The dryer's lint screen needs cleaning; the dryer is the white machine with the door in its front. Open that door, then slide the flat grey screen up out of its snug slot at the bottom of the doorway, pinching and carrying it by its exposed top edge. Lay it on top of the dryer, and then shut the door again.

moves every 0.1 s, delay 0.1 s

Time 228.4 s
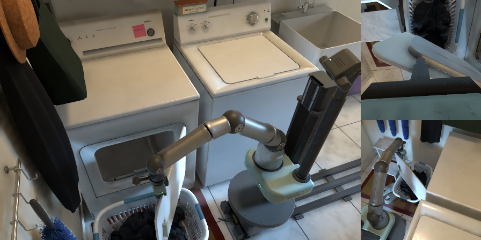C543 R472785424499600500468500595000e550707466

R546500490
R550500491
R551500494
R551499497
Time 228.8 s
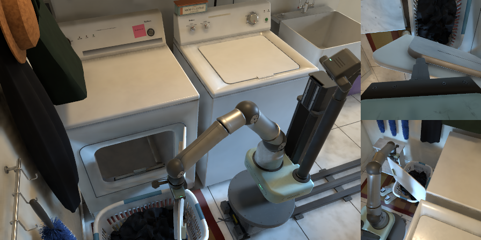C543 R493785420499600500467500595000e563696467

R551499499
R551500502
R551500504
R550500506
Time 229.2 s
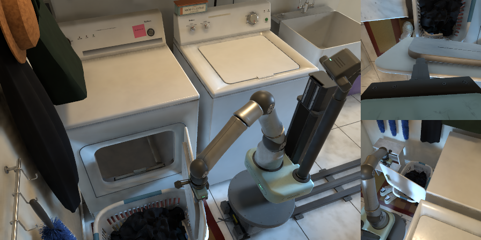C543 R516785421499600500468500595000e577686471

R550500509
R550500511
R549499513
R547500515
